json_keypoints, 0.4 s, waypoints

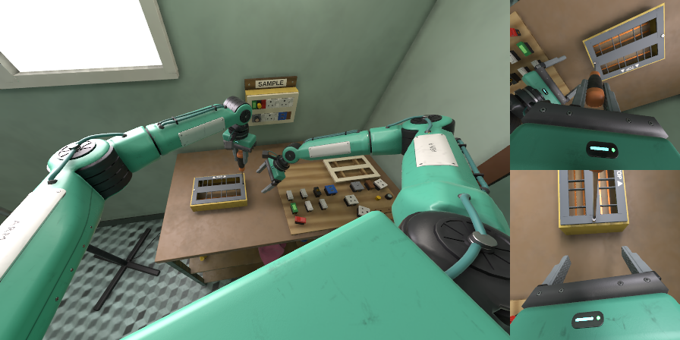R 557 -262 82, 21 54 -82, 97 -21 10, 100. L 588 -180 229, -1 1 -100, 76 65 0, 28. Base. Head -24 49. Camera 128 -36 712, 60 -27 -75, -41 -91 0
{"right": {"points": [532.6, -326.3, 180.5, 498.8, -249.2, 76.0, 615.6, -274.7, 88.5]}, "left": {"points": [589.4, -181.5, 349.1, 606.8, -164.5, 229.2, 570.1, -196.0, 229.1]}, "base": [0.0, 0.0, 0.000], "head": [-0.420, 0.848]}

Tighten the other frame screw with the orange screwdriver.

{"right": {"points": [532.1, -326.0, 180.9, 498.3, -249.0, 76.3, 615.1, -274.4, 89.0]}, "left": {"points": [588.3, -181.2, 350.4, 587.7, -170.2, 230.5, 587.1, -190.2, 230.4]}, "head": [-0.418, 0.849]}
